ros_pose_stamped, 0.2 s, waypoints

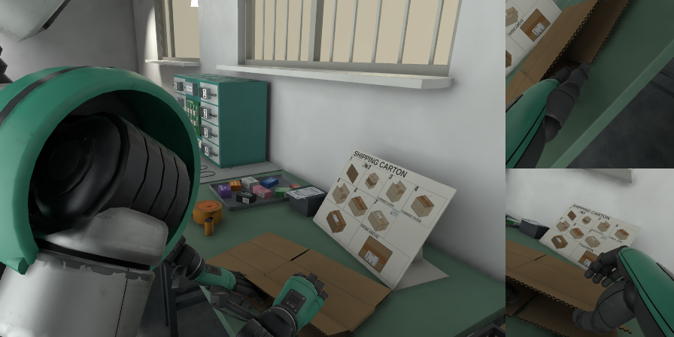R 401 -236 89, 65 19 -74, 76 -19 62, 48, tips 15 15 124, 21 78 125, 4 78 125, -12 79 122, -27 81 109. L 388 -59 -17, 5 -6 -100, -69 72 -7, 30, tips 56 -104 75, 26 -143 97, 4 -154 101, -18 -145 97, -41 -126 81. Base. Camera -151 -464 574, 81 49 -31, 52 -85 1
right_pose: {position: {x: 0.4011, y: -0.2361, z: 0.0887}, orientation: {x: 0.696, y: 0.619, z: 0.329, w: 0.155}}
right_gripper: {position: 0.0484}
right_thumb: {thumb_x: 0.0150, thumb_y: 0.0150, thumb_z: 0.1244}
right_index: {index_x: 0.0212, index_y: 0.0784, index_z: 0.1254}
right_middle: {middle_x: 0.0043, middle_y: 0.0784, middle_z: 0.1255}
right_ring: {ring_x: -0.0124, ring_y: 0.0795, ring_z: 0.1217}
right_little: {little_x: -0.0274, little_y: 0.0812, little_z: 0.1091}
left_pose: {position: {x: 0.3883, y: -0.0593, z: -0.0172}, orientation: {x: -0.375, y: 0.926, z: -0.035, w: 0.011}}
left_gripper: {position: 0.0296}
left_thumb: {thumb_x: 0.0556, thumb_y: -0.1038, thumb_z: 0.0747}
left_index: {index_x: 0.0263, index_y: -0.1429, index_z: 0.0968}
left_middle: {middle_x: 0.0045, middle_y: -0.1539, middle_z: 0.1011}
left_ring: {ring_x: -0.0176, ring_y: -0.1451, ring_z: 0.0969}
left_little: {little_x: -0.0407, little_y: -0.1256, little_z: 0.0811}
base: {forward: 0.0000, left: 0.0000, turn_left: 0.000}

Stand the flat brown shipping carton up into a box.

right_pose: {position: {x: 0.4132, y: -0.2338, z: 0.0595}, orientation: {x: 0.698, y: 0.615, z: 0.331, w: 0.158}}
right_gripper: {position: 0.0487}
right_thumb: {thumb_x: 0.0149, thumb_y: 0.0148, thumb_z: 0.1245}
right_index: {index_x: 0.0212, index_y: 0.0785, index_z: 0.1255}
right_middle: {middle_x: 0.0043, middle_y: 0.0786, middle_z: 0.1255}
right_ring: {ring_x: -0.0124, ring_y: 0.0793, ring_z: 0.1217}
right_little: {little_x: -0.0273, little_y: 0.0817, little_z: 0.1090}
left_pose: {position: {x: 0.3860, y: -0.0580, z: -0.0222}, orientation: {x: -0.373, y: 0.928, z: -0.021, w: 0.003}}
left_gripper: {position: 0.0149}
left_thumb: {thumb_x: 0.0556, thumb_y: -0.1038, thumb_z: 0.0748}
left_middle: {middle_x: 0.0065, middle_y: -0.1420, middle_z: 0.1123}
left_ring: {ring_x: -0.0178, ring_y: -0.1451, ring_z: 0.0970}
left_little: {little_x: -0.0402, little_y: -0.1241, little_z: 0.0830}
